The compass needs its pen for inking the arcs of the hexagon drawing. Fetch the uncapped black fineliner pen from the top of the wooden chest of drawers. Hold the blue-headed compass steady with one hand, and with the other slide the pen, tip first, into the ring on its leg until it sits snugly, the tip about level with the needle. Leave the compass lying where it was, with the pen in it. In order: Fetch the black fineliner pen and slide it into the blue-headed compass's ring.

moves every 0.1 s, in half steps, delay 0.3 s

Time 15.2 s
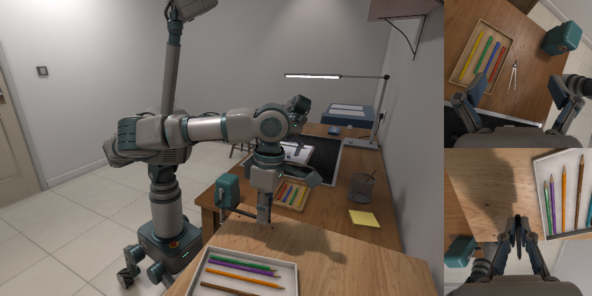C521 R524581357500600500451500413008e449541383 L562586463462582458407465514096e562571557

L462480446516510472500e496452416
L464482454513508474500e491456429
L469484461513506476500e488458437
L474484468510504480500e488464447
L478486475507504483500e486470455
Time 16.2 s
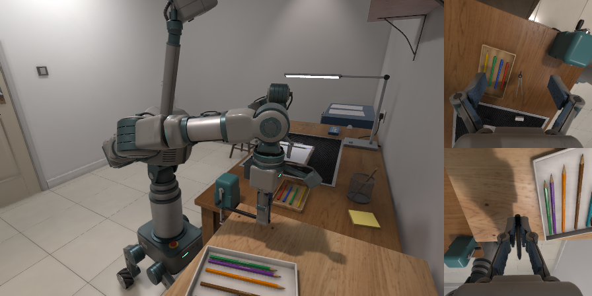C521 R524581357500600500451500413008e449541383 L546580440495598483403499525096e559550525

hold
hold
L498496502
L497494504
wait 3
B499502503
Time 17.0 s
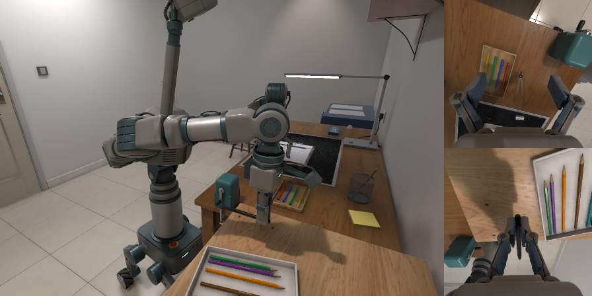C521 R524581357500600500451500413008e449541383 L546580440496599483403500525096e558549524

B494510513
B487522528
B480534543
B474544555
B470549563
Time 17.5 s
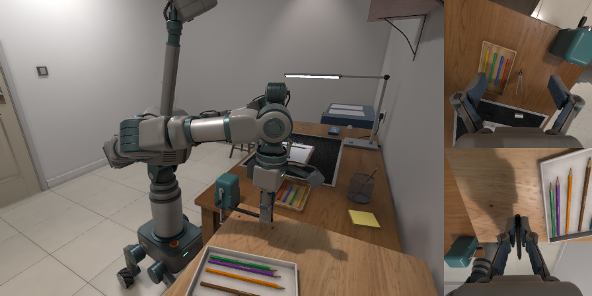C521 R529582364501600502455502411008e454541388 L548580447497599484402500521096e558550535

B469550566
B470547564
B473541556
B479533545
B486521531
